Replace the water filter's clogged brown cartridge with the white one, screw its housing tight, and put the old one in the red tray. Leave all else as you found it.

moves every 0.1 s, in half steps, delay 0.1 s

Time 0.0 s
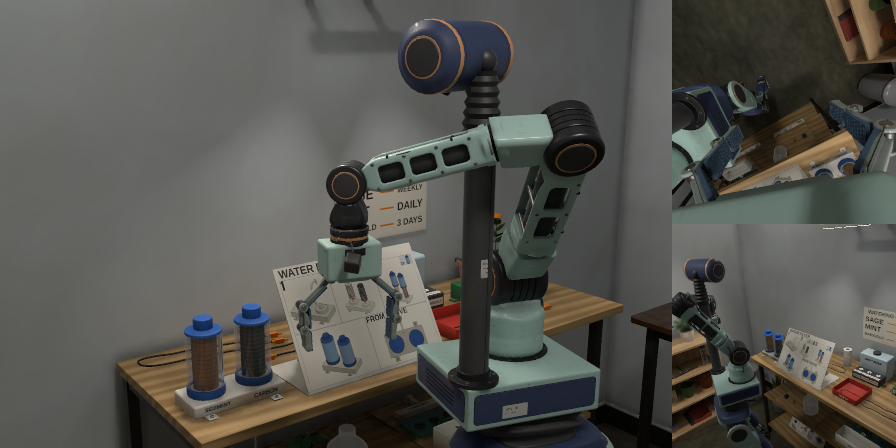C513 R504627552499600500405499469138e590539543

hold
R500494500
R500480500e500482500
R500464500e500464500
R500456500e500456500
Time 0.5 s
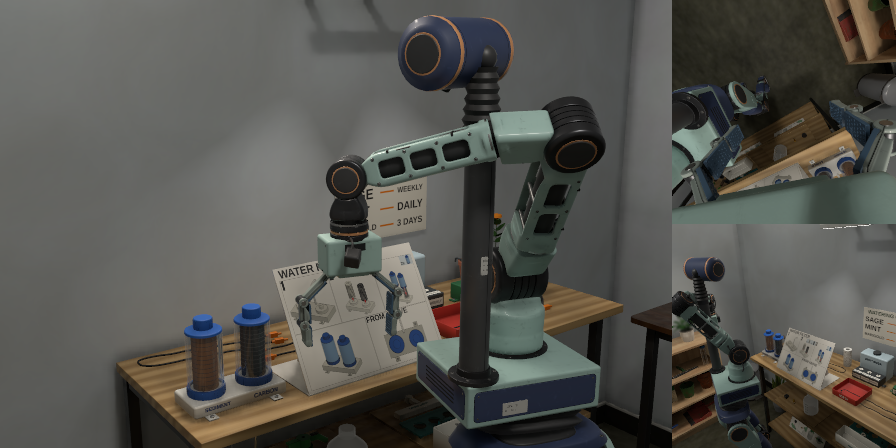C513 R504622552499600500405499469138e590535543

R500454500e500458500
R500460500e500460500
R500474500e499464498
hold
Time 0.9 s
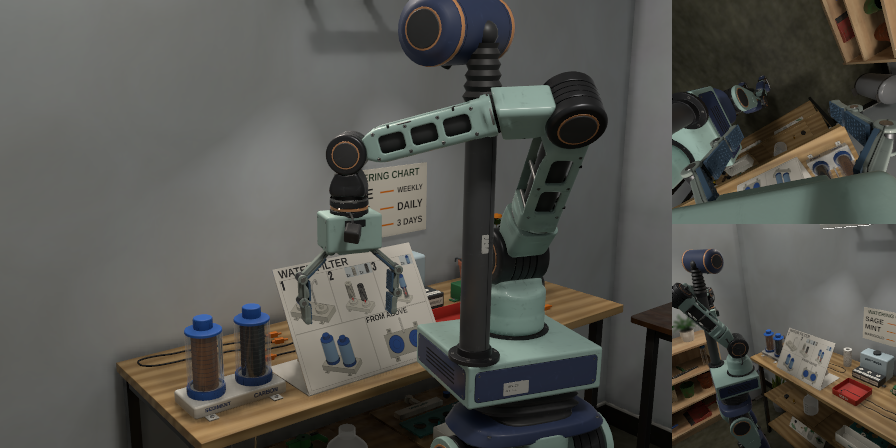C513 R504614552499600500405499469138e590528543

hold
hold
hold
hold
B500501500
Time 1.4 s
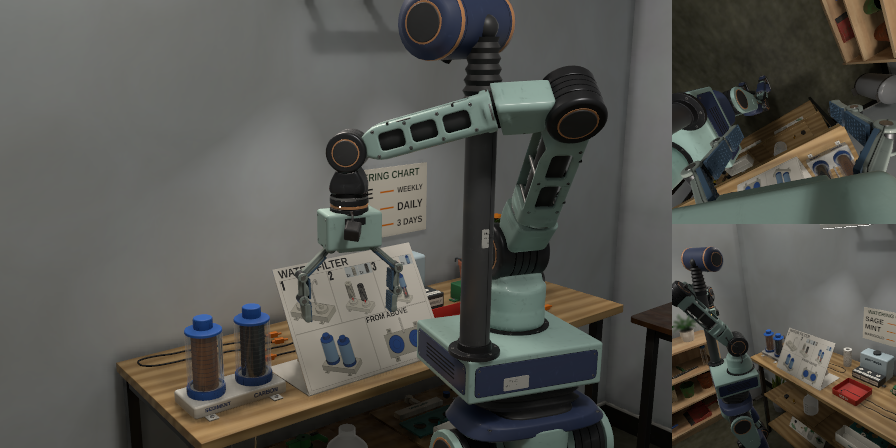C513 R504614552499600500405499469138e590526543

B499505500
B498510500
B496517500
B495523500
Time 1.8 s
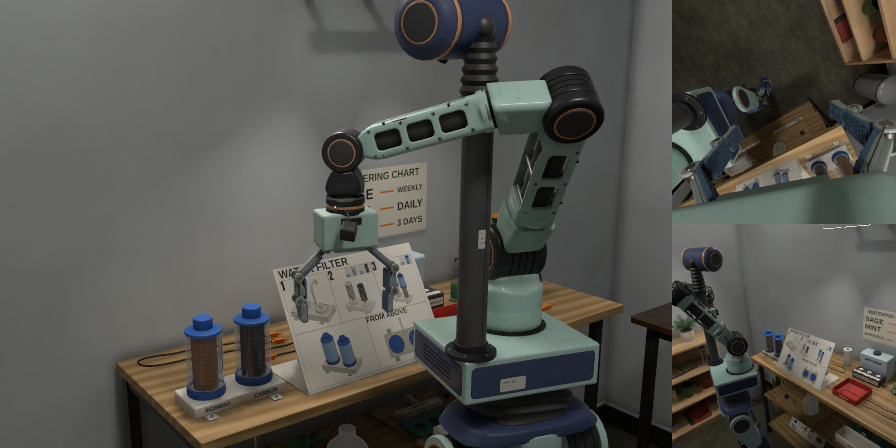C513 R501614551499600500405499469138e588526542

B494527500
B494530500
B493533500
B493534500
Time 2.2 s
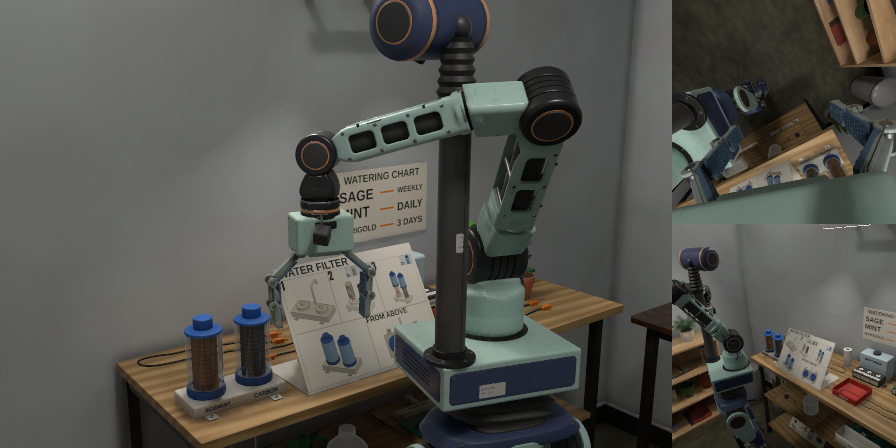C513 R490614545499600500405499469138e578526536

B493535500
B493534500
B493531501
B494527501
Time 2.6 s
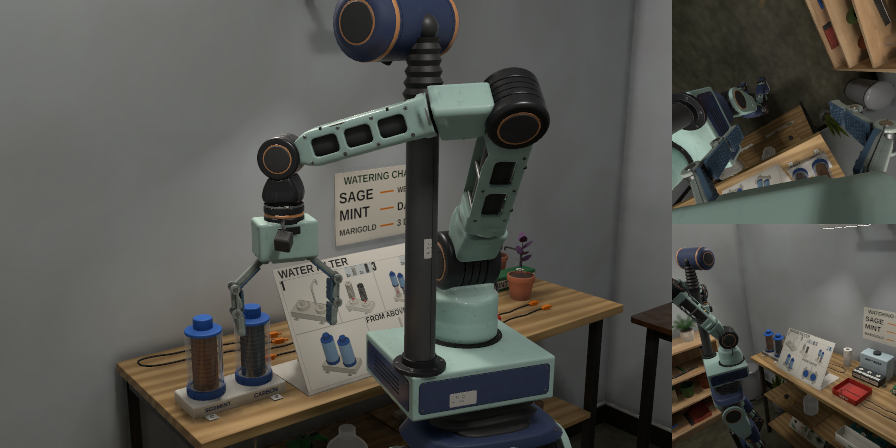C513 R477614537499600500405499469138e565526528

B495524500
B496519500
B497513500
B499507500
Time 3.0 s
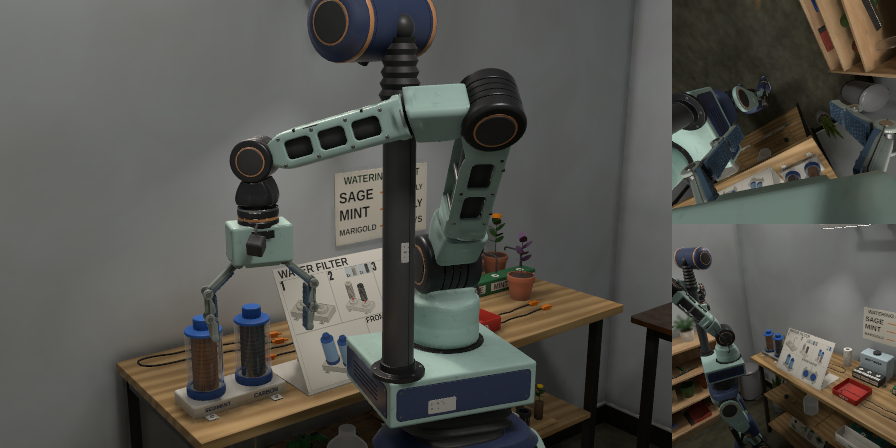C513 R468614532499600500405499468138e555526522

hold
hold
hold
hold
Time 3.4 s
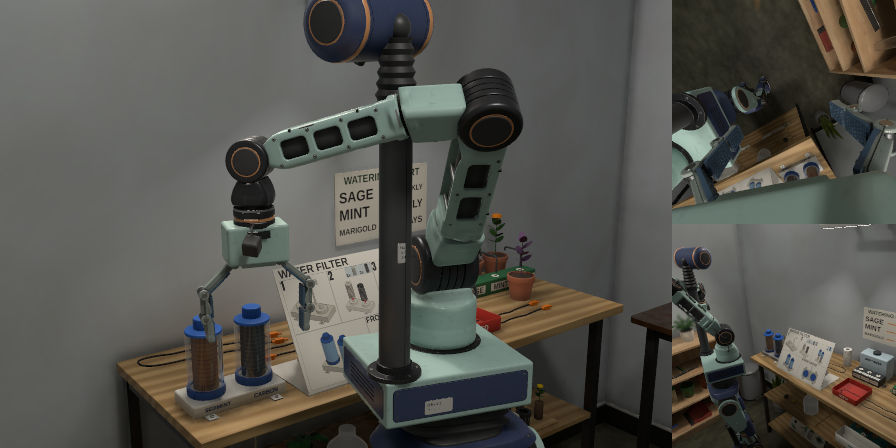C513 R467614531499600500405499468138e554526522

hold
R489504527500518500495
R477510557500538497488e460516476
R466514585500554497500e438522471
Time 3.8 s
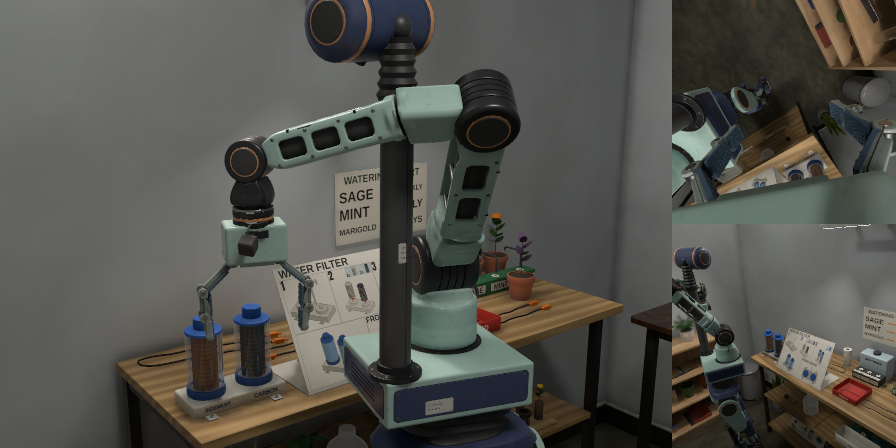C513 R466614535499600500403499477135e552526521

R459518598500566500488e421528469
R466514585501558502500e430524477
R483508545501530502500e463514489
hold
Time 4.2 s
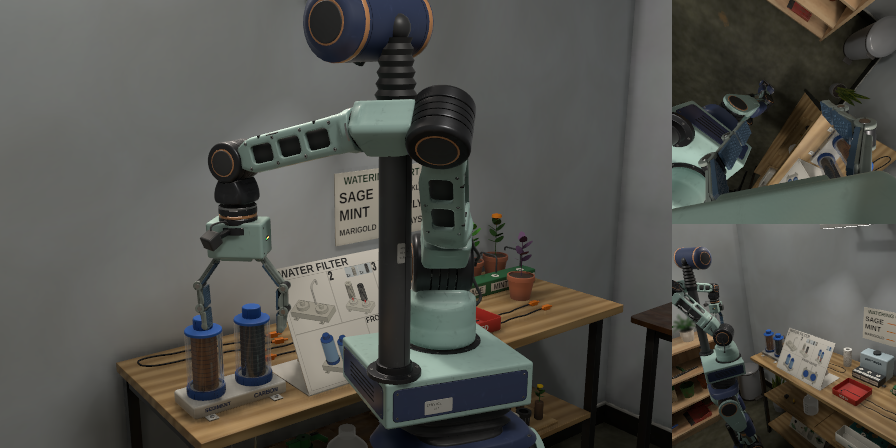C513 R458617554500600500402500519118e537531516

hold
hold
hold
R498472491509500498500
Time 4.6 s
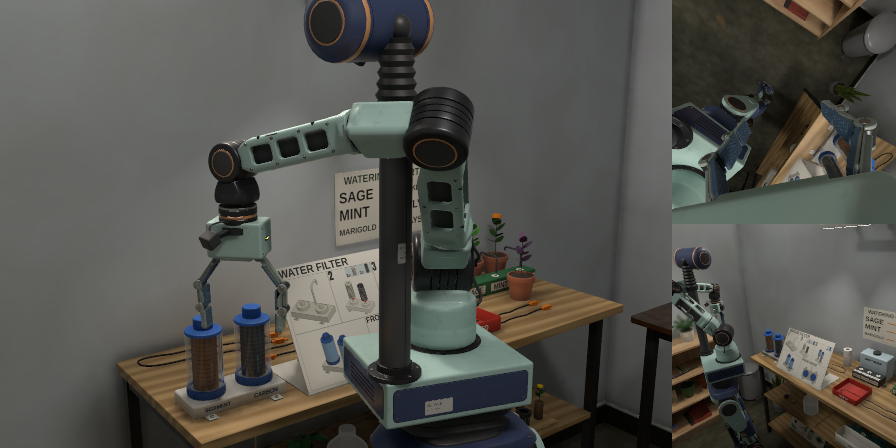C513 R458618554500600500402500520118e536532515

R496440483516502497500
R493410469523504500500
R488384463529506504500
R486370457531504513500
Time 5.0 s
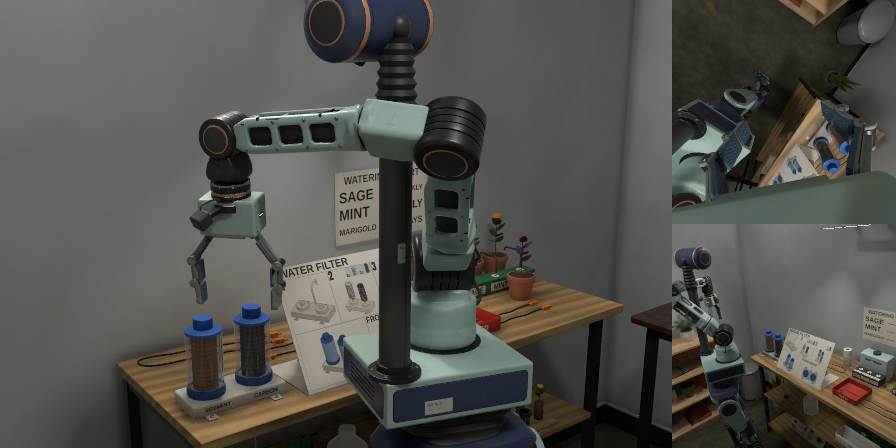C513 R457602549500599513402497522118e539535511

R485362453530504522500
R485366453527502527500
R484364451522498531500
R487366452518496535500
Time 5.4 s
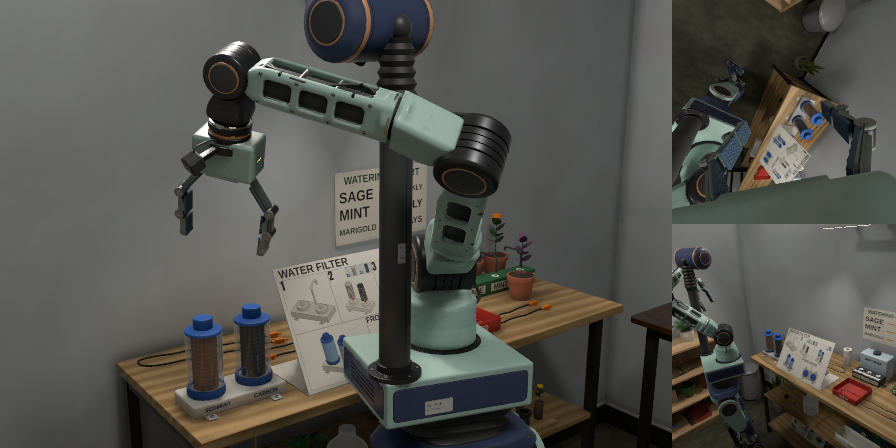C513 R454572539483592535405475521118e546540506

R489366455514494540500
R492362455511490542500
R496364457508488542500
R500362462504488543500
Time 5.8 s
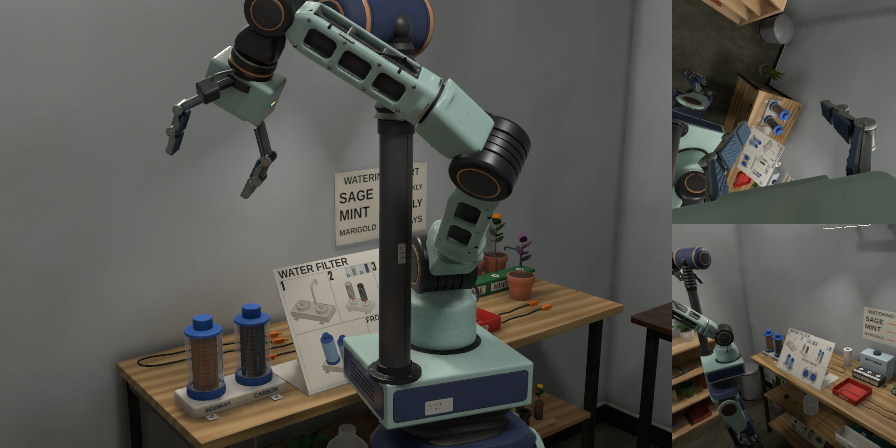C513 R452543529455579542416447512118e552541506

R504360466501486543500
R510354471500486544500
R515354477498486542500
R521356485496484542500
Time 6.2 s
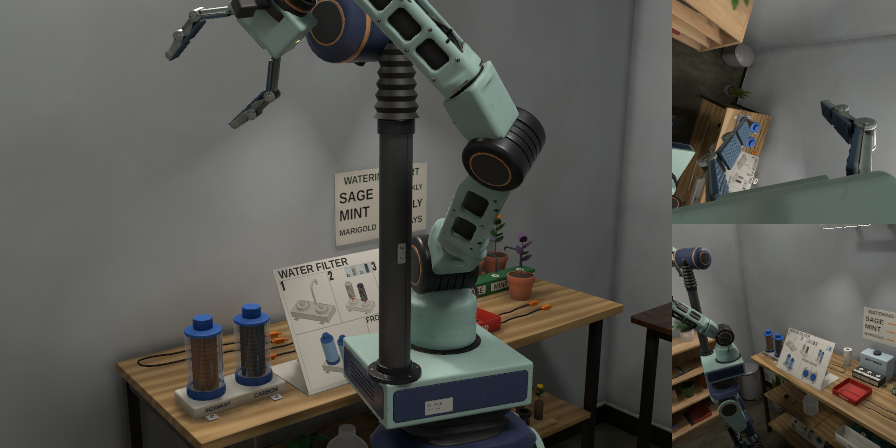C513 R454512522429561537436423504118e557538509

R526356497493484542500
R534356514489486540500
R538360531485488538500
R540372555479490535500
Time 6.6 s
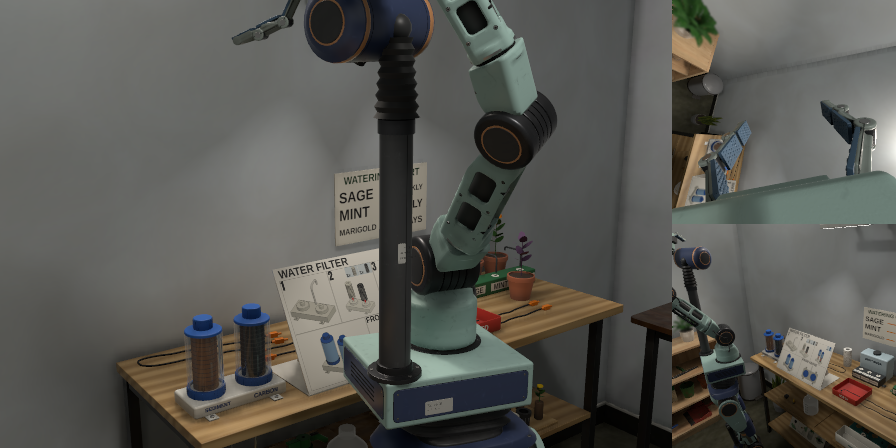C513 R461481522411539525461408505118e563532516

R541390580471492528500
R534424609463496517500
R522460629457498507500
R506504637452500495500
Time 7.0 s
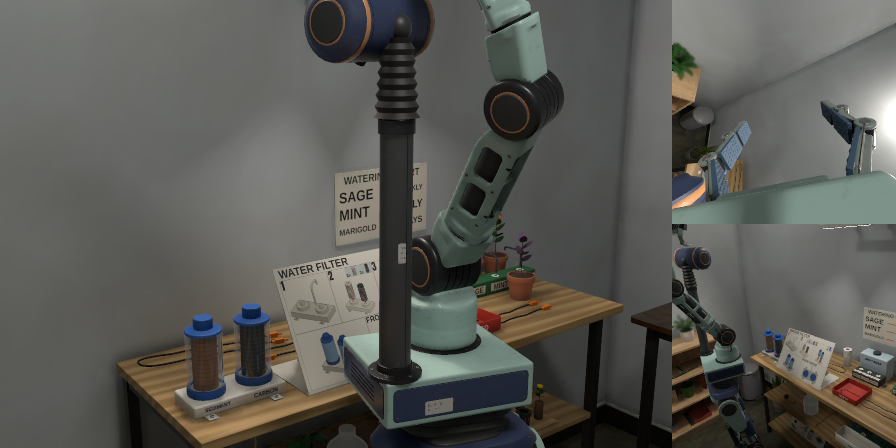C513 R470461541405528513476406526118e568524529

R492540630452500485500
R482566618454502478500
R475584605456502474497
R470598594455504470500
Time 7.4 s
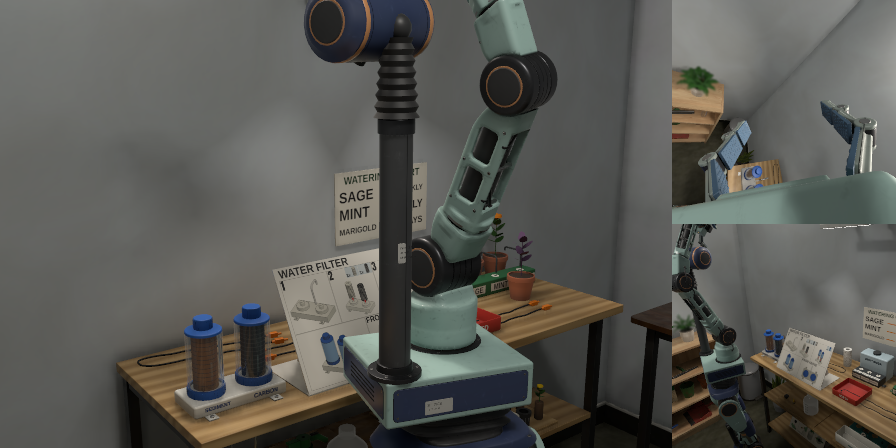C513 R467473572410544498464429561117e569516545

R468608585456506468494
R465618577458510467500
R465618567462512466495
R465622562465516467500
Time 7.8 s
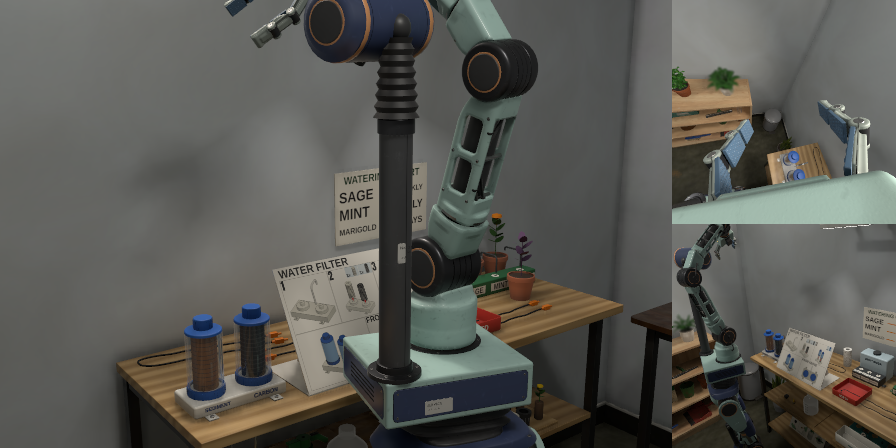C513 R460495588421560487456458579109e564513551

R461630563467522465494
R461630560471524467500
R463626556475524469495
R464626555479526468500
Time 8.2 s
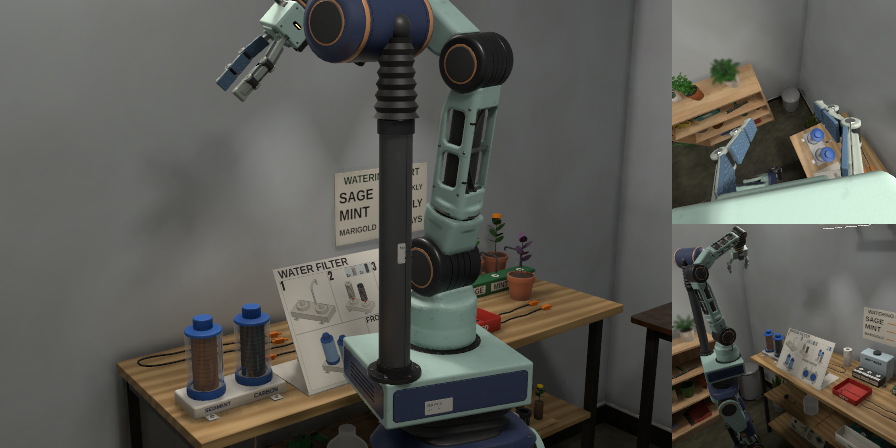C513 R452523601435574481463491592098e556510559

R466622553483526470495
R469626554484528471500
R472628554487528472495
R473628553490528472500
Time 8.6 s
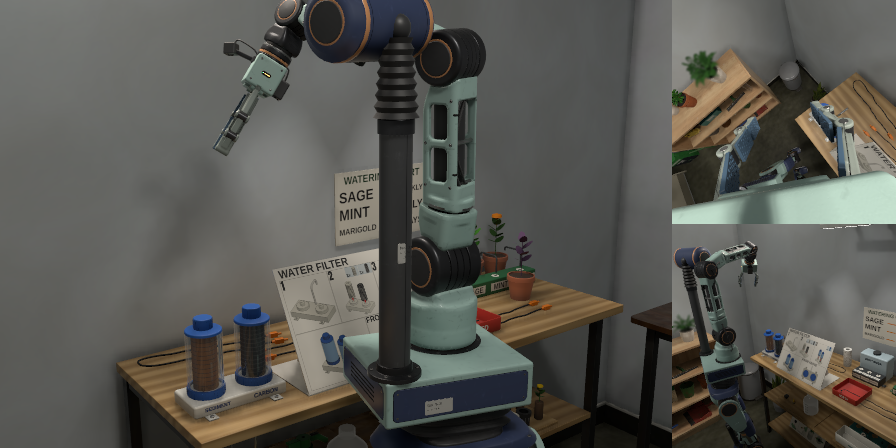C513 R445551613450584481482511598089e547508569

R473628553493530472495
R473628550494530471500
R474630547496530473495
R473634545500530472500
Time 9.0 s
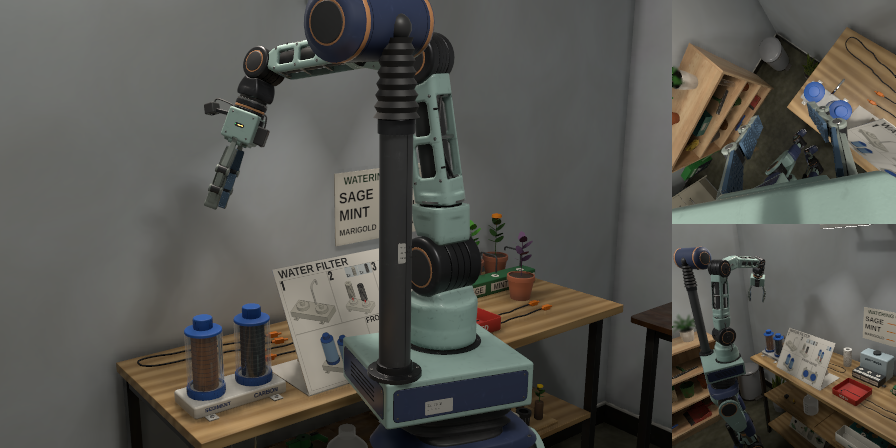C513 R439580625466593485508519598079e537509584

R472628541503530472494
R476604530502524477500
R479582522505518483500
R481568518506516485500e447522520
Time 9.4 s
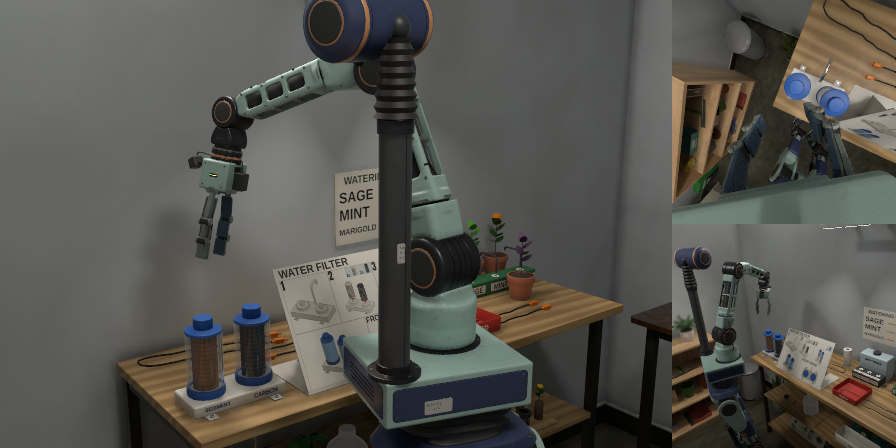C513 R433606633482598489530516594070e522514599

R480566514506516485500e432522493
R479566512507516487500e421524466
R479564509507514487500e418530453
R480560511509514485500e414536451
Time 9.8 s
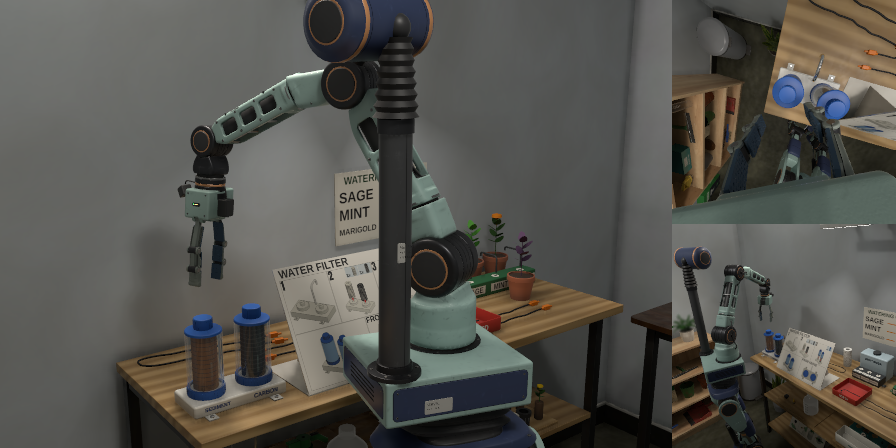C513 R429621636492600494543508590070e508520599

R482550509508512488500e428534456
R487538506508508494500e449530462
R494522502505504496500e471518477
hold
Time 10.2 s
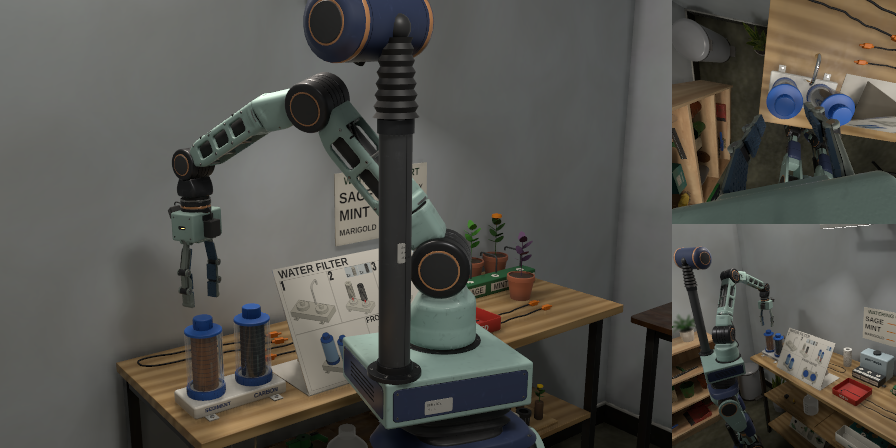C513 R425631637500600500550500587070e492527590

hold
R501500502
hold
hold
R500518500500502500496e491508492
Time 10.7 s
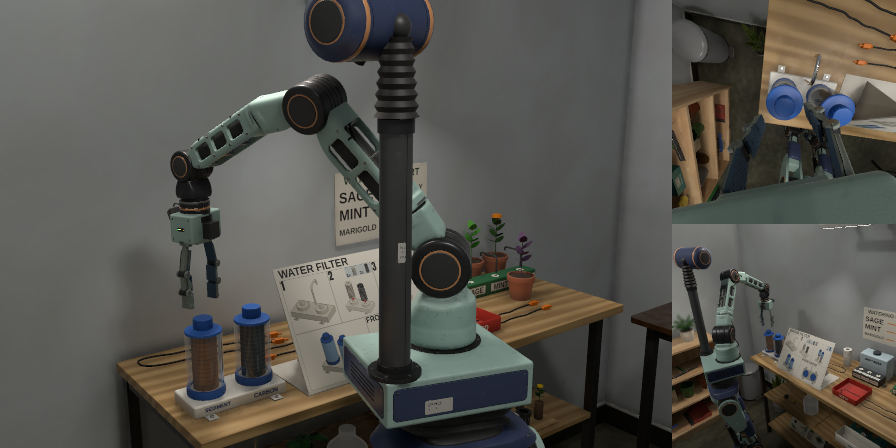C513 R425631637500600500550500587070e490528589

R500536500500502500490e480514485
R500546500e475518485
R500544503501500502496e477518488
R501540502e482518494
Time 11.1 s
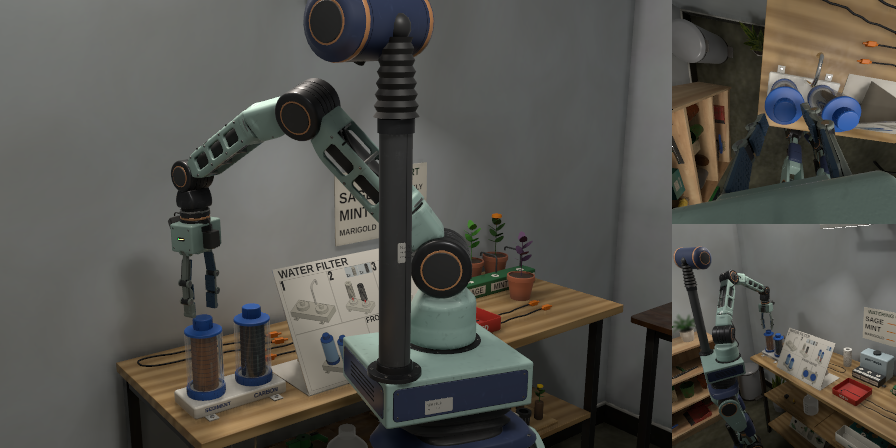C513 R425638637500600500551500586059e487531587

R501532502500500500470e487512500
R501518502
R500506500
hold
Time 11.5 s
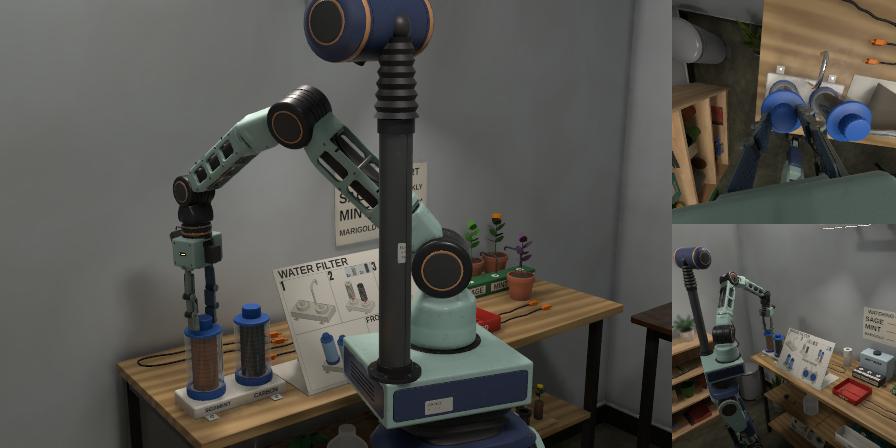C513 R425645638500600500551500586041e484534586

hold
hold
R500500500500492500500
R500500500500452500500
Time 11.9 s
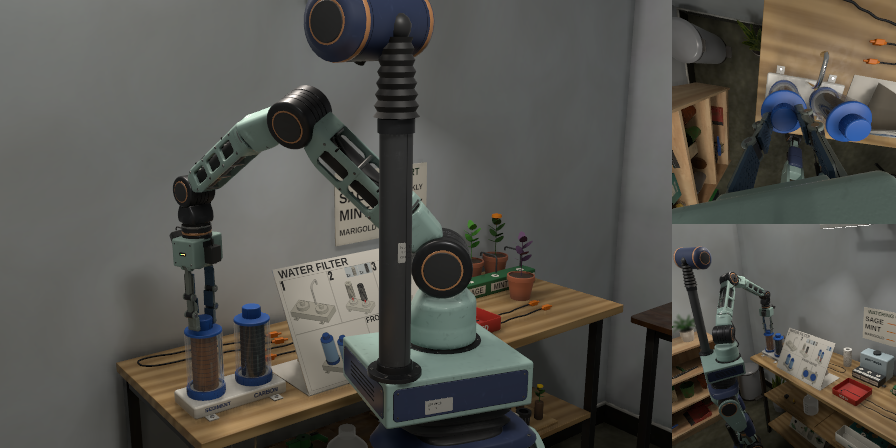C513 R425645638500600500551500586040e484534586

R500500500500406500500
R500500500500388500500
R500500500500384500500
R500500500499388498500
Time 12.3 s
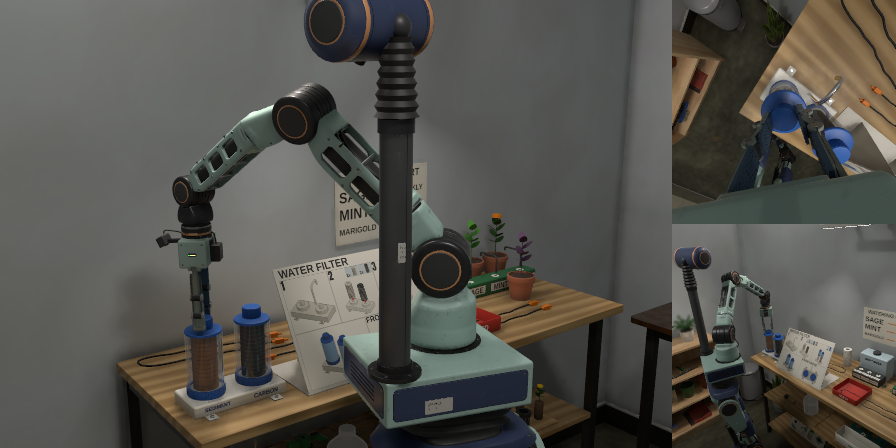C513 R425645638500600501495499600040e486532590

R500500500499386498500
R501500502497384500500
R500500503497388500500
R500500503496386498500
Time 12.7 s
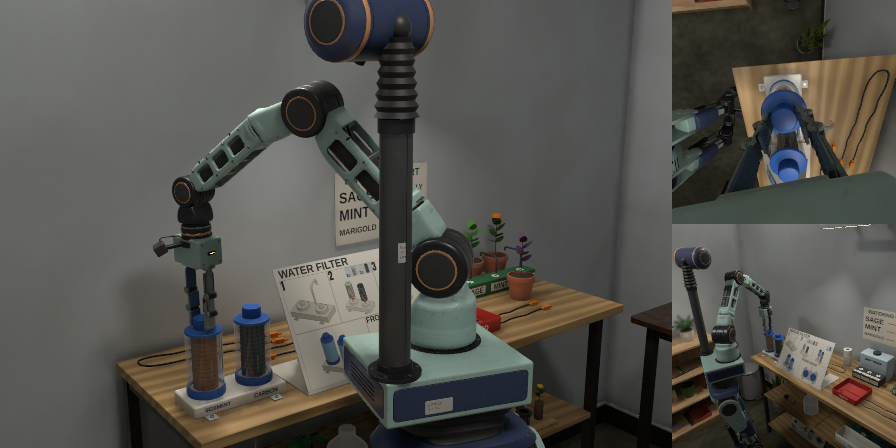C513 R425644637500600501421499562040e490530596

R498500501496386498500
R498500501497386497500
R498500501497386497500
R498500501497384497500
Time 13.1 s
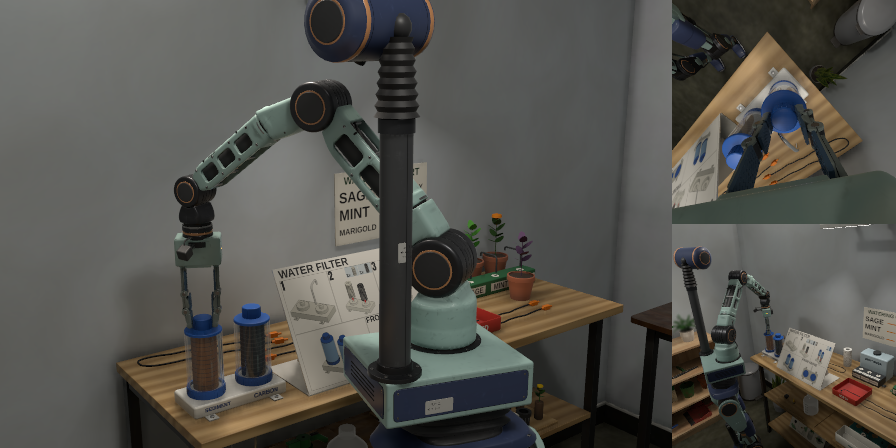C513 R425644637499600501402499480040e493530602

R498500501500386497500
R498500501500388497500
R498500501500386497500
R497500500500384500500
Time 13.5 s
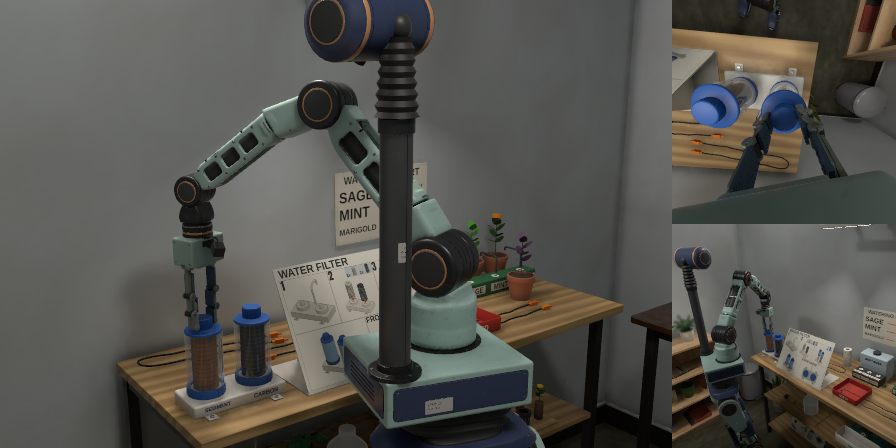C513 R425644638500600500451500413040e496530609

R497500500500386500500
R497500500500384500500
R497500500499386498500
R497500500499388498500
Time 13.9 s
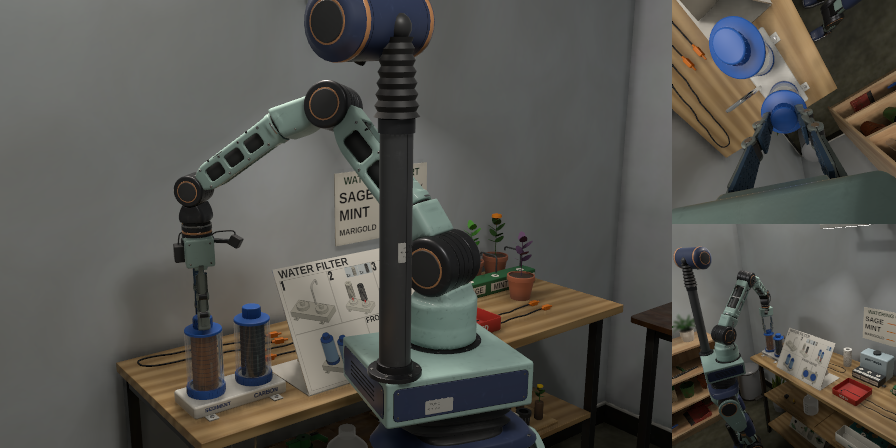C513 R425644638500600501537501407040e499532615

R497500500497386500500
R497500500497388500500
R497500500496388498500
R497500500496384498500
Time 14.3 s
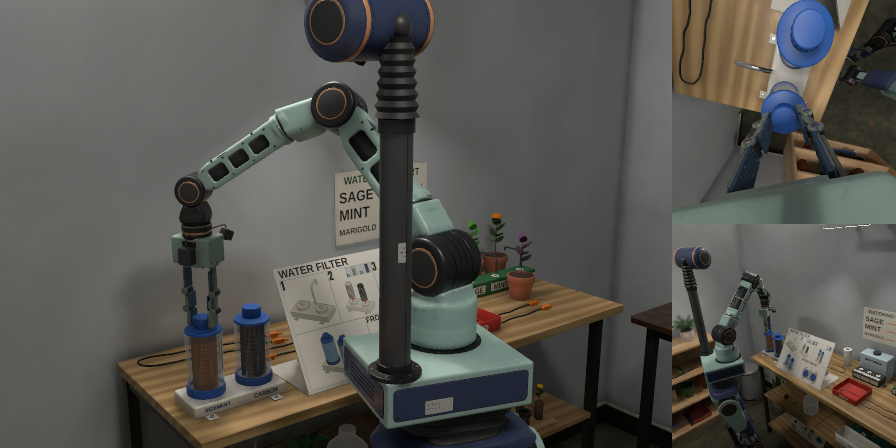C513 R425644638500600502594501467040e502533621

R497500500497384497500
R497500500497388497500
R497500500497388497500
R497500500500388497500
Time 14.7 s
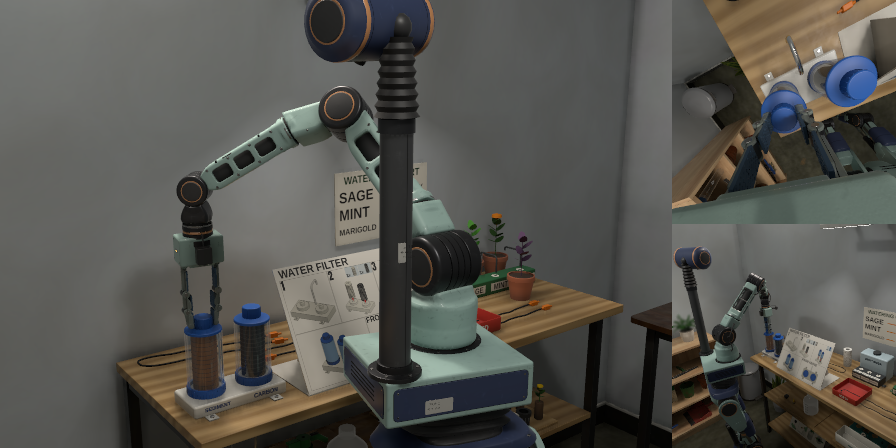C513 R425644638499600501586500551040e505537628

R497500500500394497500
R497500500500436497500
R497500500500478500500
hold
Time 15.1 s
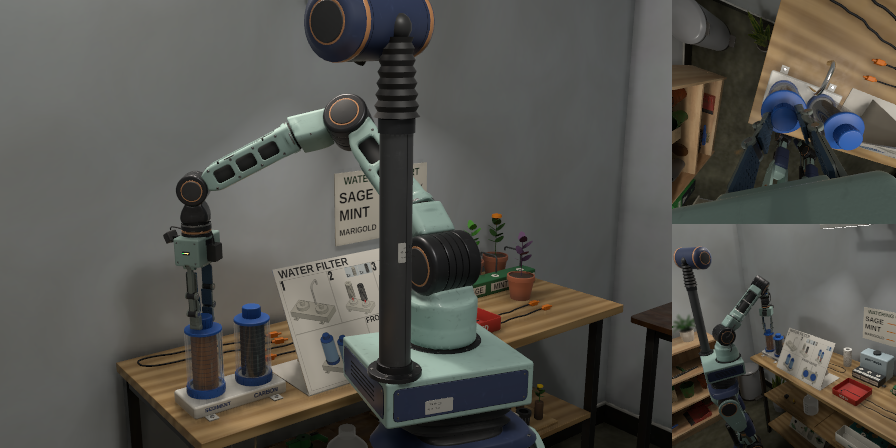C513 R425644638500600500532500595040e506541634

hold
R497500500500500500513
hold
hold
